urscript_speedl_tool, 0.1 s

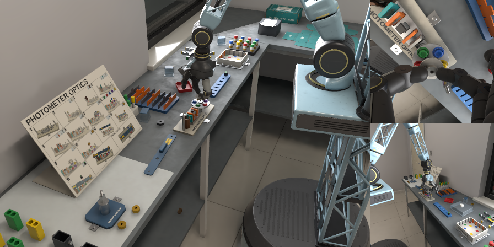R 52 801 1352, -3 100 5, -43 -6 90, 12, tips 0 -19 158, 30 95 176, 0 16 160, -30 95 176. Base. Camera 888, -1 58 82, 100 1 0

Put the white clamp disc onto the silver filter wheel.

speedl(in_tool([0.001, -0.001, 0.018, 0.00, 0.00, 0.00]), a=5)
rq_move(255)
set_thumb([0.000, 0.000, 0.000])
set_index([0.000, 0.000, 0.000])
set_middle([0.000, 0.000, 0.000])
set_ring([0.000, 0.000, 0.000])
set_base([0.000, 0.000, 0.00])
